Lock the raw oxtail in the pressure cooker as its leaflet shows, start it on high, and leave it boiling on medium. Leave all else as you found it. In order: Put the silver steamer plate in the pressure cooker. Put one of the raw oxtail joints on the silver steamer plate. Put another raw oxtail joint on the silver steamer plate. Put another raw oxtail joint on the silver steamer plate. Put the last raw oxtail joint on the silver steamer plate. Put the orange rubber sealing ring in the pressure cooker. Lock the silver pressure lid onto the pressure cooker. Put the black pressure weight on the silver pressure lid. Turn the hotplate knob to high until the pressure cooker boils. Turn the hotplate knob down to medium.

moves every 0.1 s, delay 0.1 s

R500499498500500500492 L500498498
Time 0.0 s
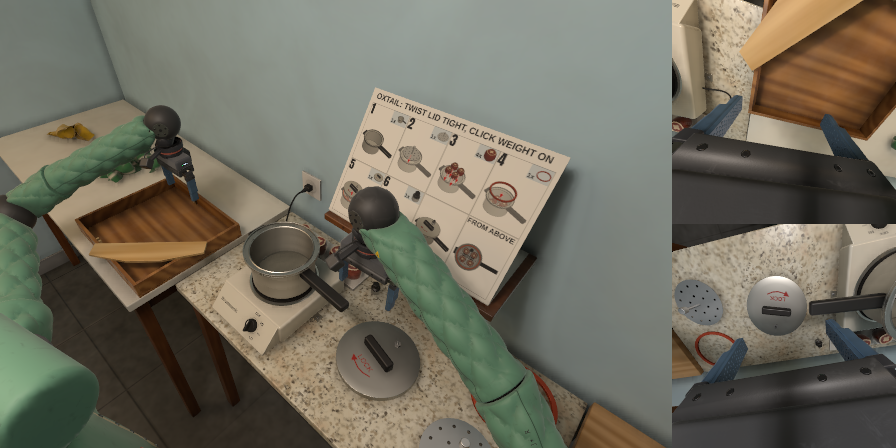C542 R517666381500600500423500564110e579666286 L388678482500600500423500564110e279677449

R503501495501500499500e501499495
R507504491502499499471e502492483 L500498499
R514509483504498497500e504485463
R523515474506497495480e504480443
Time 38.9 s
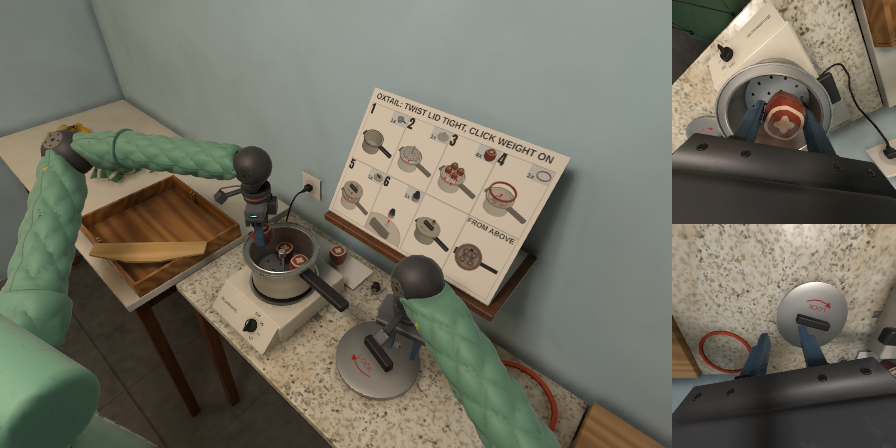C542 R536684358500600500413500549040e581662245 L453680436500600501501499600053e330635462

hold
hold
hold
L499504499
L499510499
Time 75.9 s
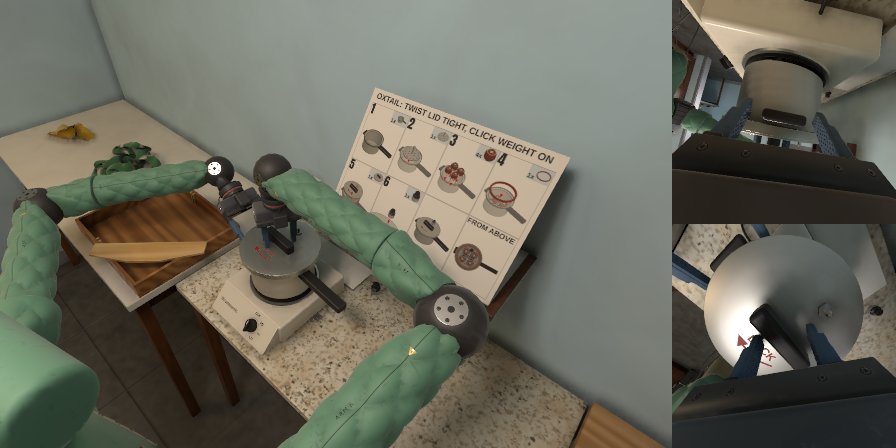C542 R465684435500600499594501534060e546634339 L447695454557557441572500569085e294678457

hold
hold
hold
hold
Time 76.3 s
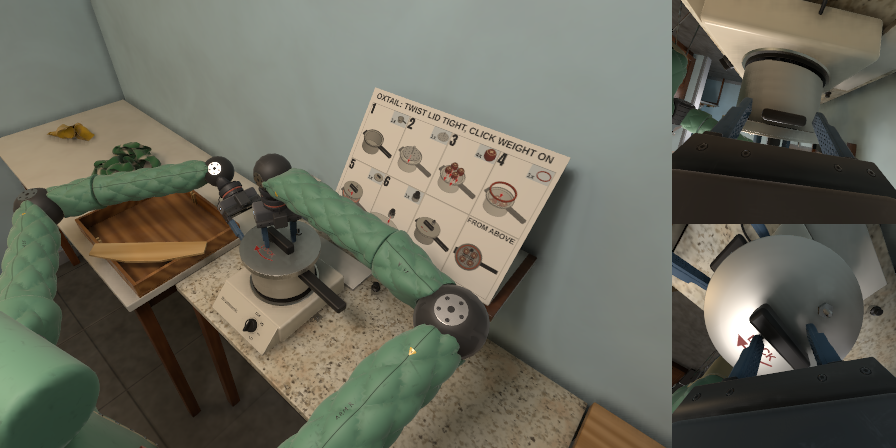C542 R465684435500600499594501534060e546634339 L447695454557557441572500569085e294678457

hold
hold
hold
hold
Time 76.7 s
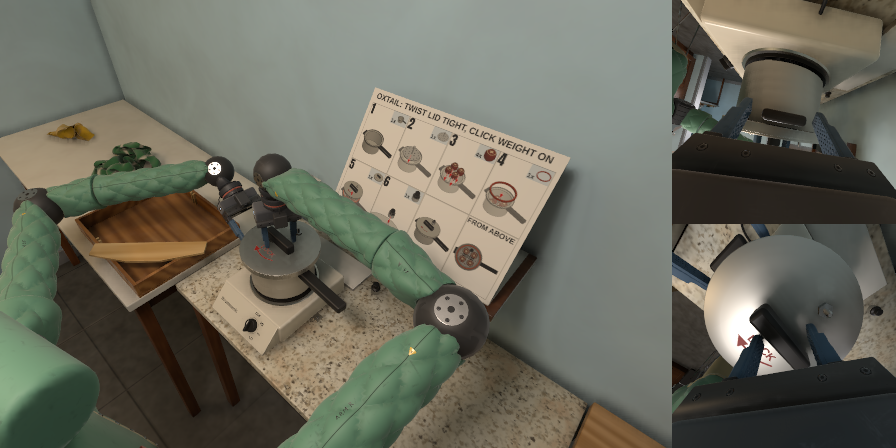C542 R465684435500600499594501534060e546634339 L447695454557557441572500569085e294678457

hold
hold
hold
hold
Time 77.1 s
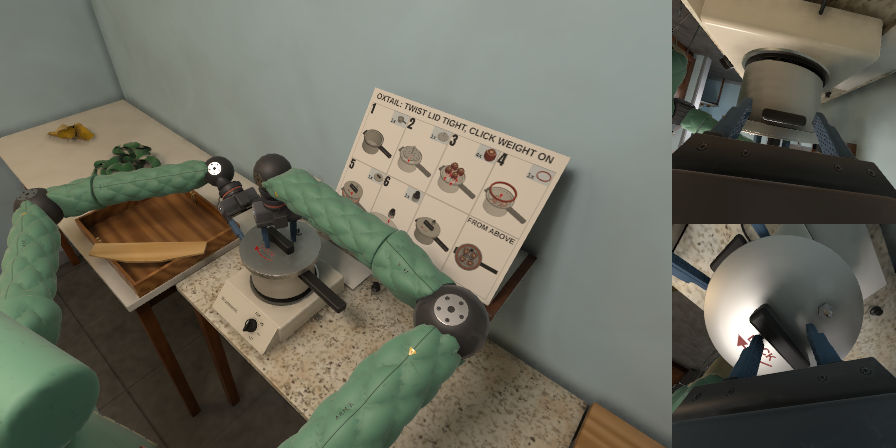C542 R465684435500600499594501534060e546634339 L447695454557557441572500569085e294678457

hold
hold
hold
hold
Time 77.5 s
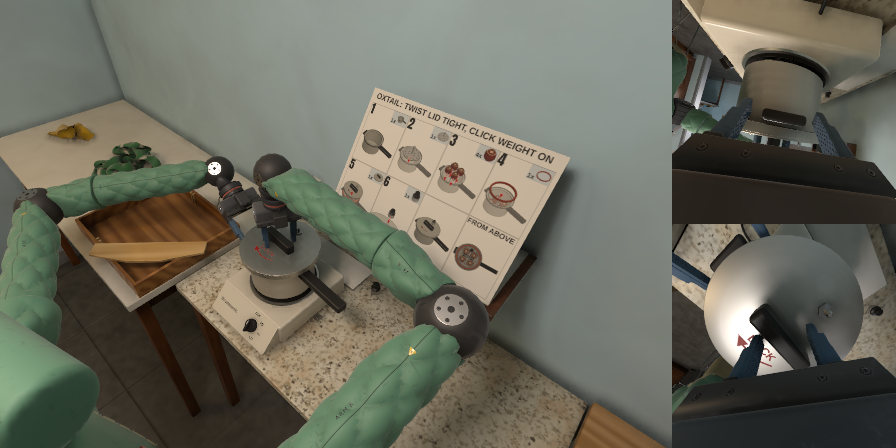C542 R465684435500600499594501534060e546634339 L447695454557557441572500569085e294678457

hold
hold
hold
hold
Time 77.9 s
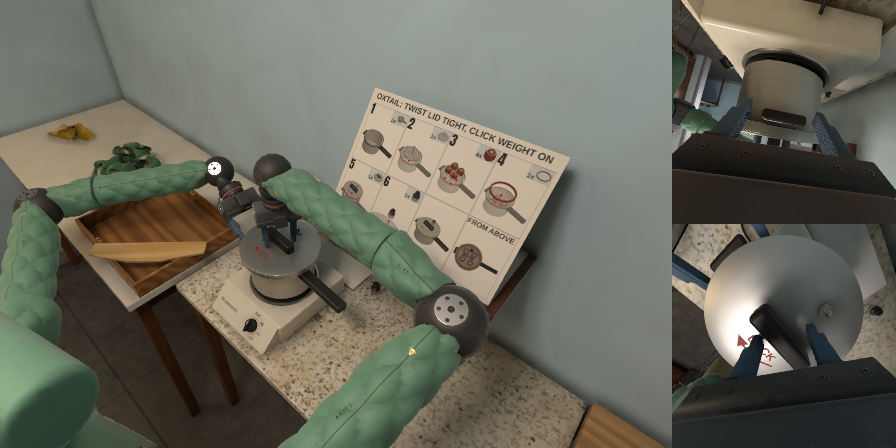C542 R465684435500600499594501534060e546634339 L447695454557557441572500569085e294678457

hold
hold
hold
hold
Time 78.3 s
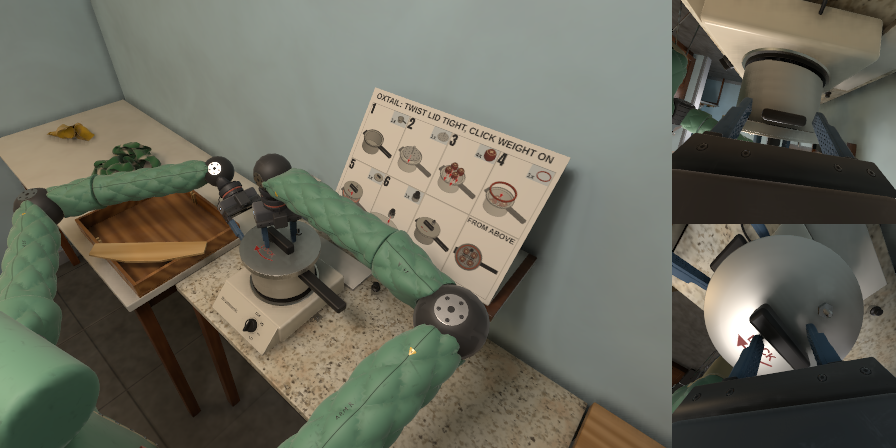C542 R465684435500600499594501534060e546634339 L447695454557557441572500569085e294678457

hold
hold
hold
hold
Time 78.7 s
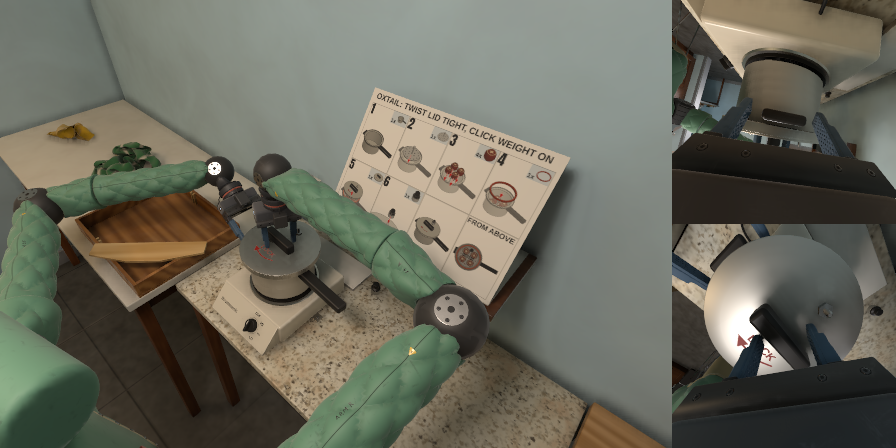C542 R465684435500600499594501534060e546634339 L447695454557557441572500569085e294678457

hold
hold
hold
hold
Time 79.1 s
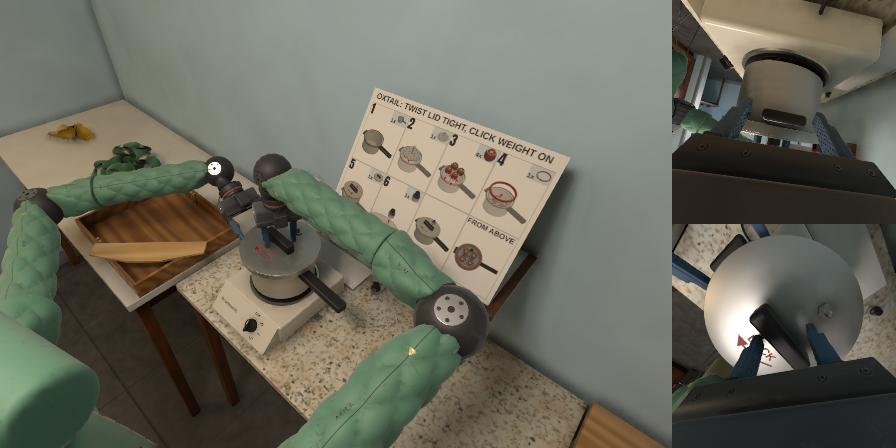C542 R465684435500600499594501534060e546634339 L447695454557557441572500569085e294678457

hold
hold
hold
hold
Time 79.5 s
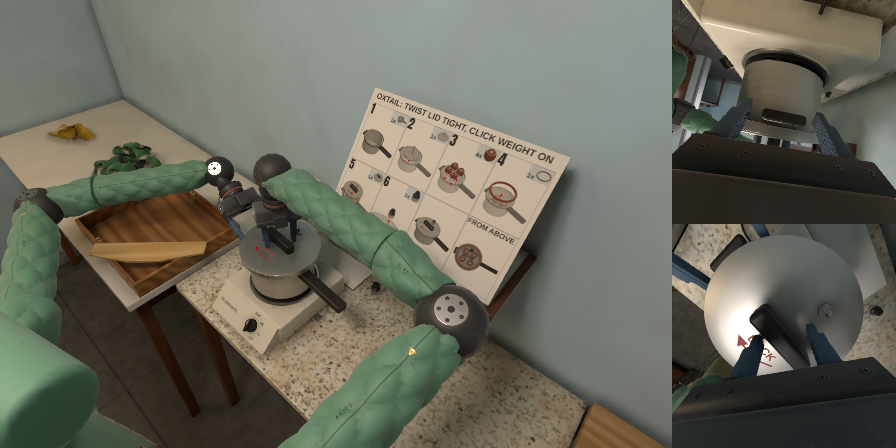C542 R465684435500600499594501534060e546634339 L447695454557557441572500569085e294678457

hold
hold
hold
hold
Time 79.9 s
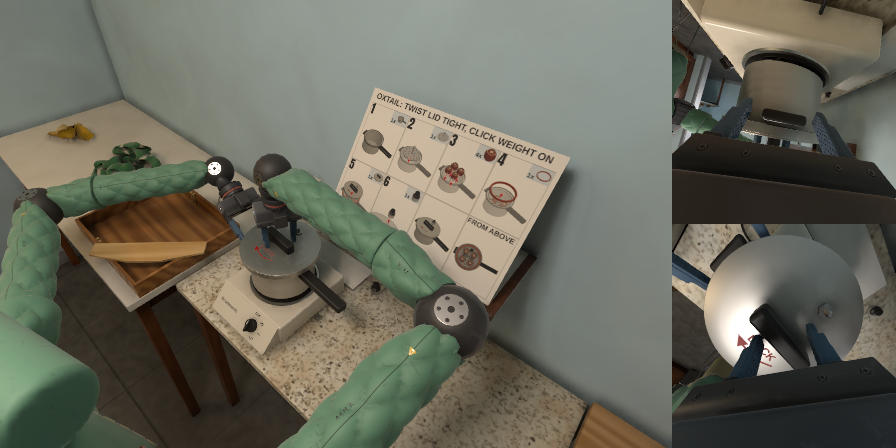C542 R465684435500600499594501534060e546634339 L447695454557557441572500569085e294678457

hold
hold
hold
hold
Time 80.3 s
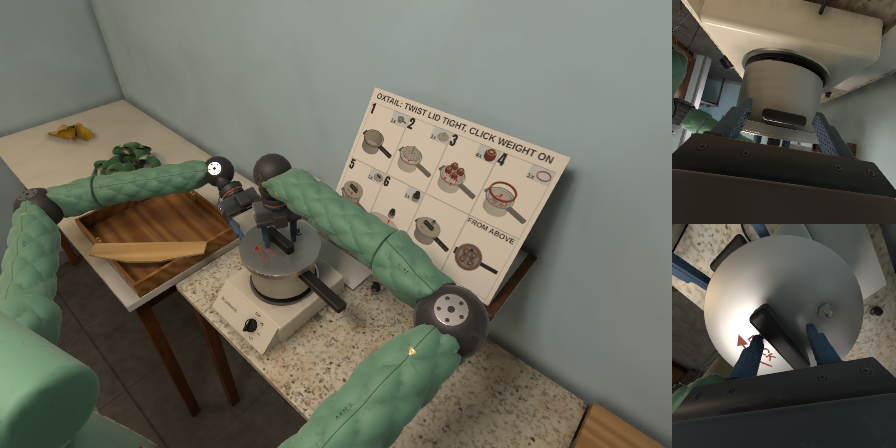C542 R465684435500600499594501534060e546634339 L447695454557557441572500569085e294678457

R500495498 L498497501
R500490498 L496494503
R500483497500499500500 L492490507
R500478494500498500500 L488486511
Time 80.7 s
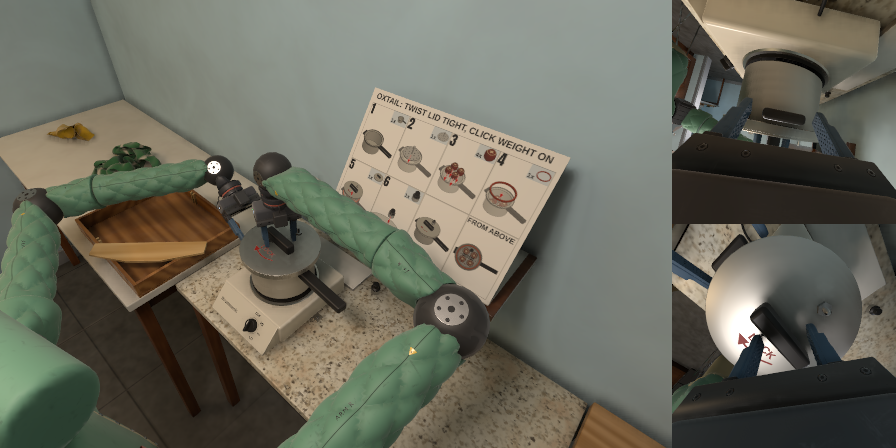C542 R465683435500600499594501534060e546634339 L446694455557557441572500569085e293677457

R502477482500494499500e502491492 L484482516
R504479469499490499497 L482478519
R507483455499485499500 L479475521500501500500
R508485448498482499500 L478473523
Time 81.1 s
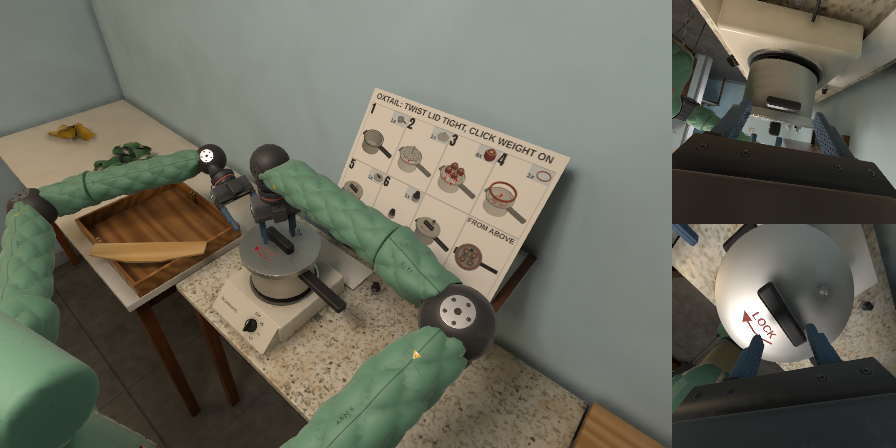C542 R465674429501600499591500542060e548629334 L440687461557557441572500569085e290676456

R508486445498481498500 L481474520500501500500e501494500
R507486443497481498497 L485475516e503492501
R507487443497481498500 L491480509501501500500
R507487444497481499500e516502471 L495485504
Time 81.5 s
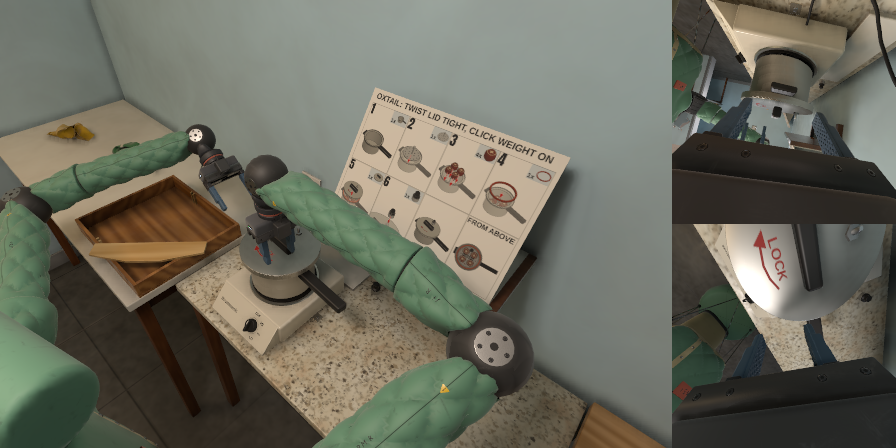C542 R469669406504600498576499565054e556628320 L432677470556557440573500569085e288674454

R508486443498480499500e516501469 L498489502
R508487445498480498497e513495466 L500492500
R510492450498480498500e512498467
R513497457498481498500e511498466
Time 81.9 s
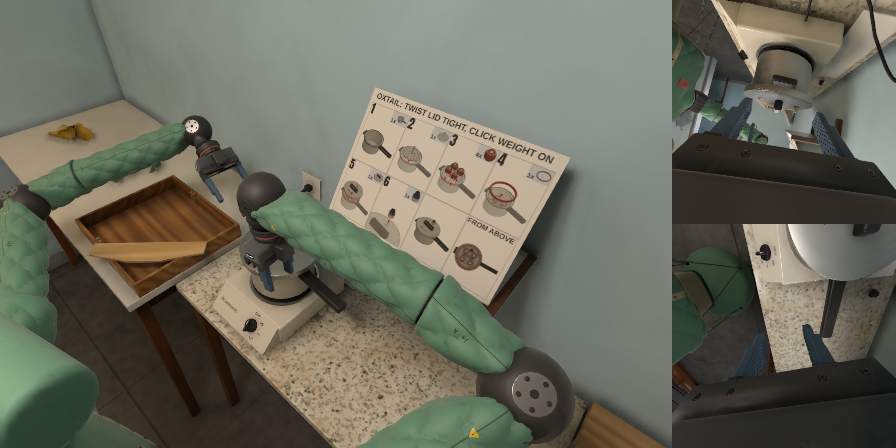C542 R472664384507600497555499584051e563627305 L430673472556558440573500568085e288672454

R518506468498481498500e513507471
R522513477499480498500e514517477
R526523488499480498500e515523481
R529528496500481498500e511515479
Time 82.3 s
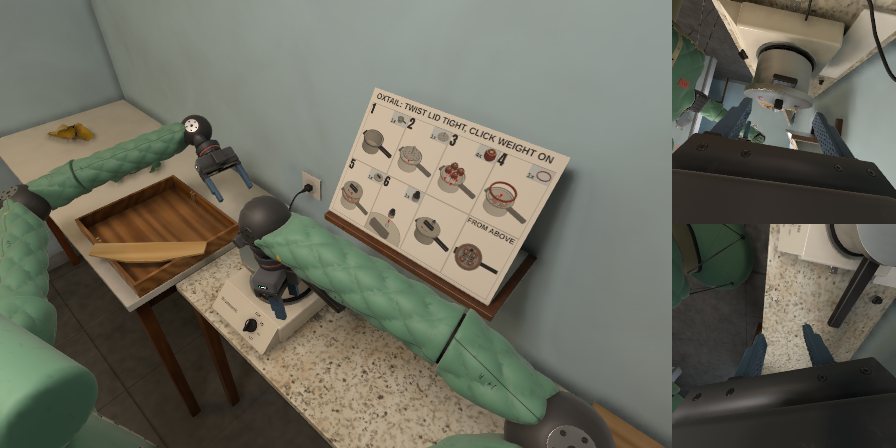C542 R479666370511599498529499596051e568629291 L430673472556558440573500568085e288672454

R531533499500481497500e511517479
R531532500501481497500e513526482
R531533501501480497500e514534485 L499498498
R531533502501480498500e513533483
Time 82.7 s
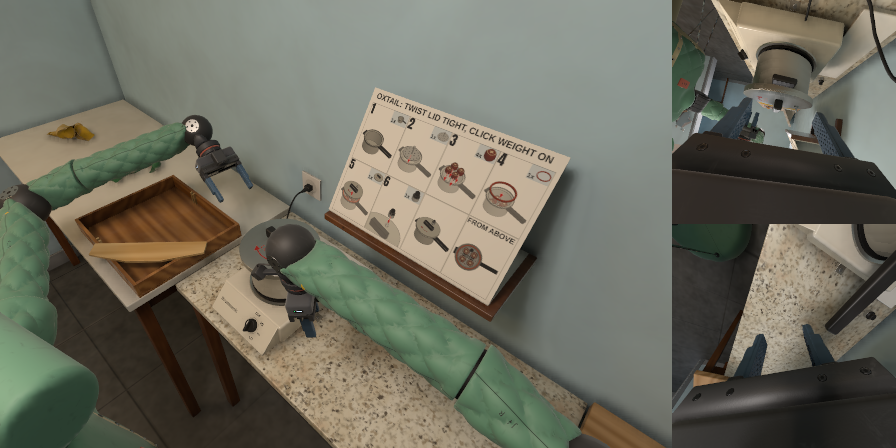C542 R491679370515599501502498600051e574637282 L430673472556558440573500568085e288672454

R530533501501481498500
R530531501501481497500
R530532501501481497500
R531533502501481497500
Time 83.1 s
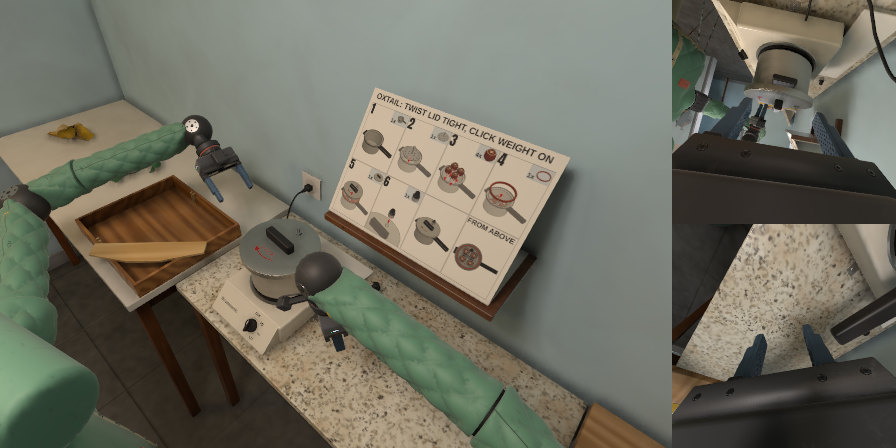C542 R504694371517598507473498596051e578649273 L430673472556558440573500568085e288672454

R531533501501481498500e506526477
R530532502501481498500
R530532501502481497500
R529532502502481497500
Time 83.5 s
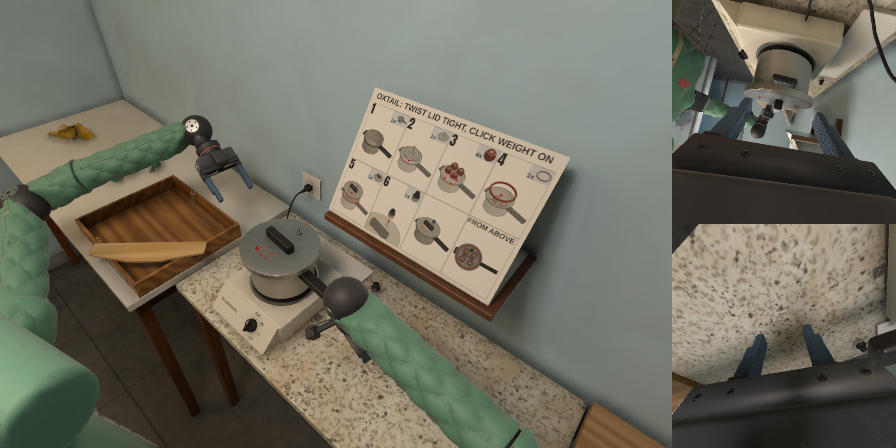C542 R517708372517598513447498585051e581660263 L430673472556558440573500568085e288673454

R528531504501481497500
R527529508501481498500
R522524516502481498500
R516518525502481498500e501509510
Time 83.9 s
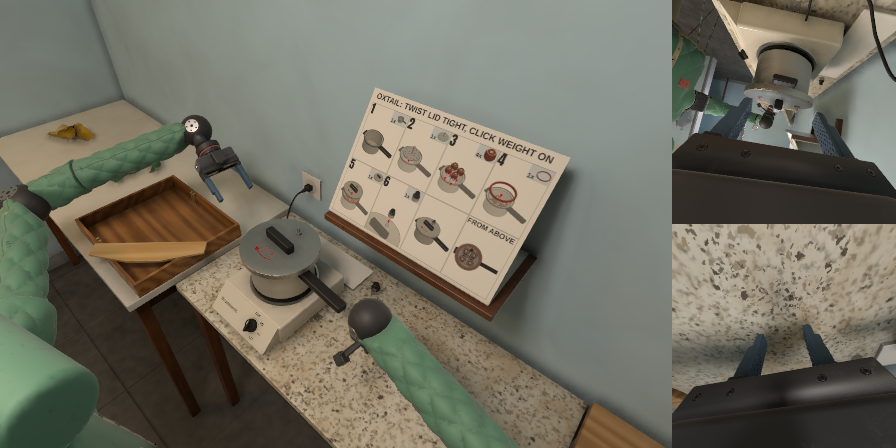C542 R529722374516597519426499567051e582670254 L430673472556558440573500568085e288673454

R508512537502480498500e501504525
R503506546503480499500
R499503553503480499500
R498500555503481499500
